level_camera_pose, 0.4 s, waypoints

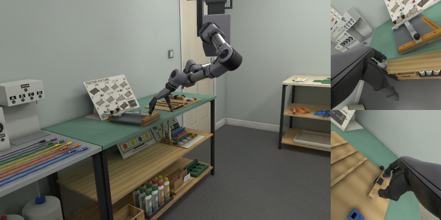R 109 420 2316, -1 100 0, -87 -1 49, 23, tips 15 20 124, 23 72 126, 5 43 74, -11 40 66, -27 38 59. L -39 408 1541, 0 100 0, 99 0 -16, 96, tips 15 12 123, 26 -105 124, 5 -106 125, -16 -106 122, -40 -102 103. Base. Camera 541, -1 26 97, 100 4 0
R527605829499600500413499549023t500500500i500500500m500500500r500500500l500500500 L490602635500600500599500484096t500500500i500500500m500500500r500500500l500500500 B500500500

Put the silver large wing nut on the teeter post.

Ri500501500r500499500 B459473418
